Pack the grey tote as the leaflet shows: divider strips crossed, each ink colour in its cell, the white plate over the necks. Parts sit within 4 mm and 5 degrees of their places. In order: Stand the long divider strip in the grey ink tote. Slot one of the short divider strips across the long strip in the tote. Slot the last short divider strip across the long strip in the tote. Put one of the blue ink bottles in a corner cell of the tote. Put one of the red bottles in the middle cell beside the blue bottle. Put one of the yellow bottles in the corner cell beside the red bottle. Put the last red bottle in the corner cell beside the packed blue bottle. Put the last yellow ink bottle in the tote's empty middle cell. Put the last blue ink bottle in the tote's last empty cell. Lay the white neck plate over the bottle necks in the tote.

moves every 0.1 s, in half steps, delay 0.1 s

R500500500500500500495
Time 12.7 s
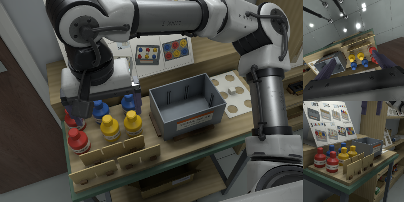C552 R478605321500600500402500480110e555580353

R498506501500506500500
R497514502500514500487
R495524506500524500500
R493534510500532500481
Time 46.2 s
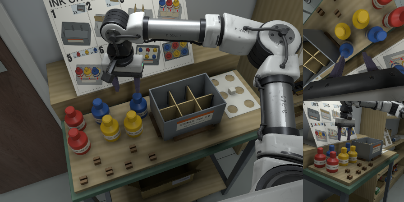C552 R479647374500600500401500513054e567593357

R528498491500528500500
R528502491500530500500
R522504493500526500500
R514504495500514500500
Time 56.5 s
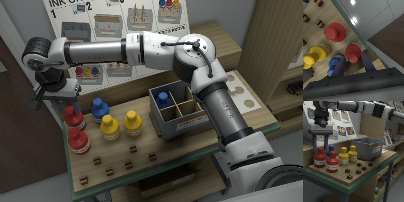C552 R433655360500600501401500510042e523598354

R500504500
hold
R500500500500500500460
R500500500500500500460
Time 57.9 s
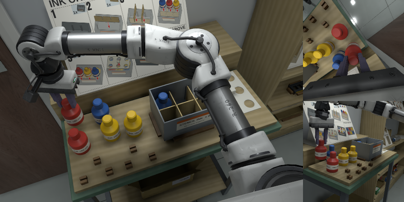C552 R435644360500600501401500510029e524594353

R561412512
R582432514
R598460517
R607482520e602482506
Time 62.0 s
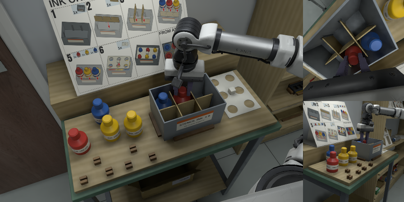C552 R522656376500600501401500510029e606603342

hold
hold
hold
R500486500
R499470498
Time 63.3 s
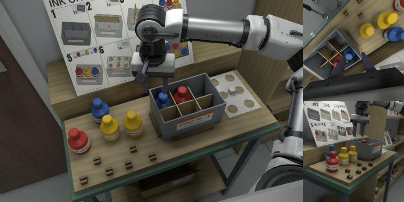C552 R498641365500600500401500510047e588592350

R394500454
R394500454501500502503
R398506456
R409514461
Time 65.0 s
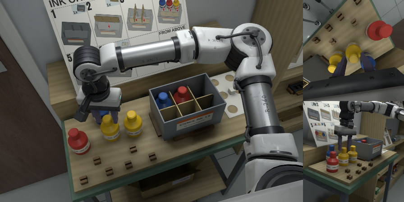C552 R464655350500600500401500511042e554596359

hold
hold
R500500500500500500460
R500500500500500500460
R500500500500500500460
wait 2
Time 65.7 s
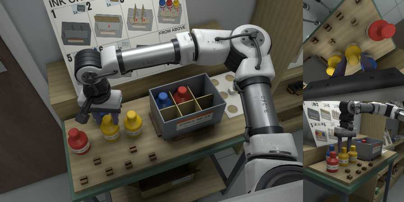C552 R464657350500600500401500511042e554597359

R500500500500500500468
hold
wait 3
R500488500
R500474500
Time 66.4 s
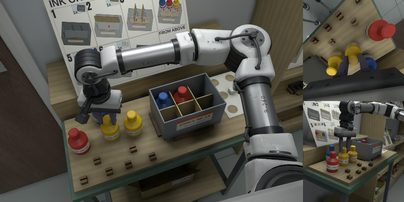C552 R464657350500600500401500511029e554597359

R500448500
R503424500
R508406504
R518400507
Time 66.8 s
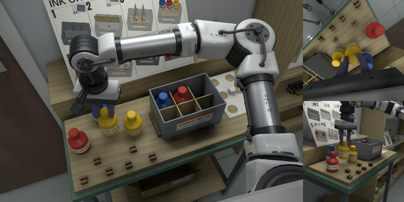C552 R464645351500600500401500511029e554592358

R536404515
R557418523
R578444532
R590468538
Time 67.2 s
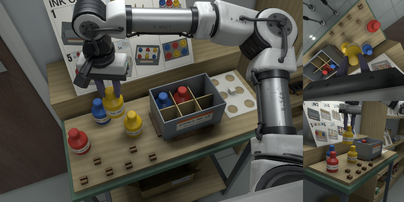C552 R473626354499600500401499511029e560584354

R597486540
R600494540
R600498540
R600500540
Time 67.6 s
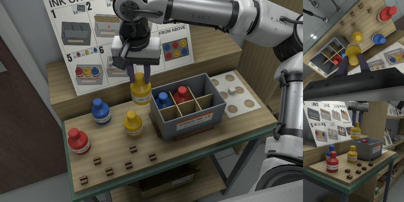C552 R493624363499600500401499511029e578585351

R598500542
R598500542e572512466
R600500540e569506461
R600500540e566486451
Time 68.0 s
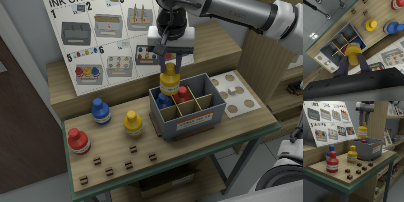C552 R514624371500600500401500511029e595589345

R596502538e559486451
R587504537
R567512527
R546516518
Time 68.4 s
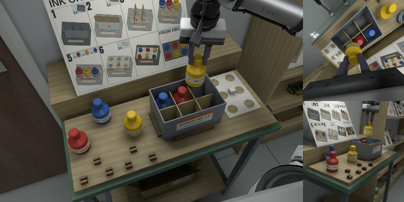C552 R534625379499600500401500511029e608589336

R522514509
hold
R500502500
R500500500
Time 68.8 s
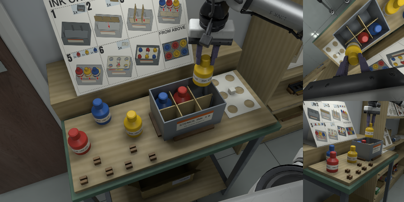C552 R538627381500600500401500511029e611591334

hold
hold
R500506500
R500516500
R500528500
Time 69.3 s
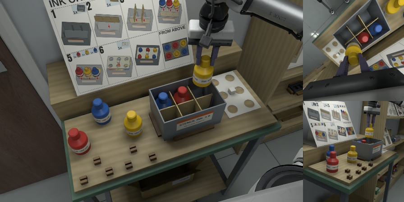C552 R538628381500600500401500511029e612591334

R500534500
R500540500
R500540500
R500540500
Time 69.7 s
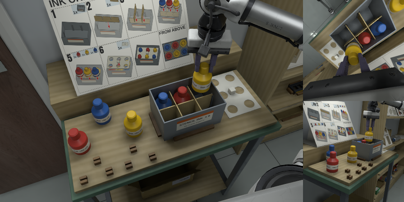C552 R538636381500600500401500511029e613595334

R500540500
R500540500
R500540500
R500540500
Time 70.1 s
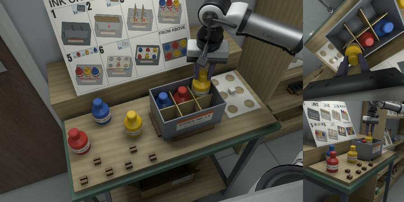C552 R538645381500600500401500511029e614599335

R500538500
R500536500
R500534500
R500526500
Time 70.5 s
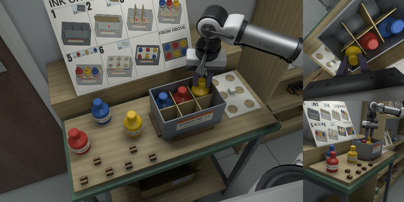C552 R538653381500600500401500511029e615603335

R502516499500500500510
R502508499500500500508
R500502500
hold
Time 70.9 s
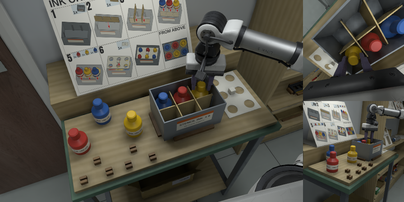C552 R538656381500600500401500511039e615605335

hold
hold
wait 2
R500488500
R499472498
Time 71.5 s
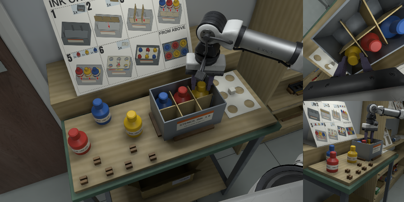C552 R538656381500600500401500511037e615605335

R493446498
R482430493499500498503
R453440480
R422462466500500500504
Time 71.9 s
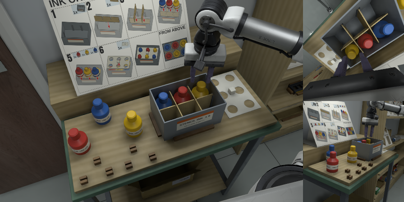C552 R535644380500600500401500511037e613600335

R405482459
R401494457500500500506
R398500456
R398500456
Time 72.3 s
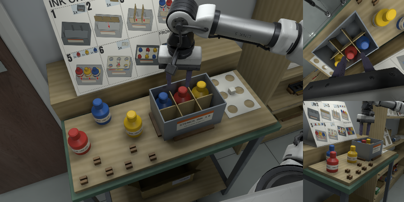C552 R516641371501600500401501511043e602595343

R398500456
R398500456501500502503
R399500455
R401500457
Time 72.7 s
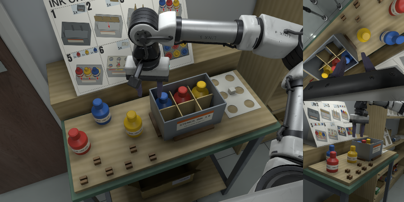C552 R494641362501600500401500511046e585592351

R399500458
R398500456500498500504
R398500456
R398500456
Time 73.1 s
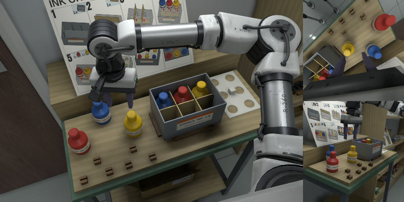C552 R473641353501600501401501510050e565589356

R398500456
R401502457500500503503
R405508459
R413516463
